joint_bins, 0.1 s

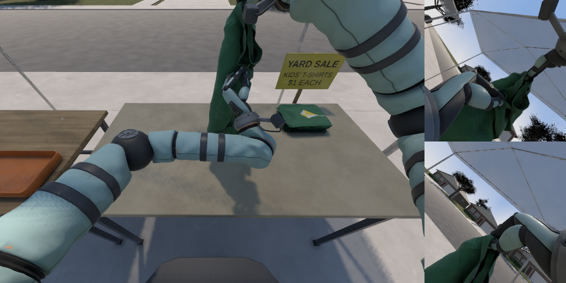R joints 88 49 -36 107 57 -83 77, 585 -67 535, 71 24 -66, 63 20 75, 0, tips 12 31 105, 18 41 105, 3 41 105. L joints 84 9 -76 86 76 143 -61, 533 -78 411, 82 -33 47, -24 -94 -25, 0, tips 11 -34 105, 18 -41 105, 3 -42 106. Torso joints 260. Base. Head 0 41. Camera 134 -1 586, 67 0 -74, 0 -100 0

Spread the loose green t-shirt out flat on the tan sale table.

127 129 129 129 128 130 126 0 128 128 128 128 128 128 128 128 128 126 134 125 133 129 118 135 0 128 128 128 128 128 128 128 128 128 128 128 128 128 128 128
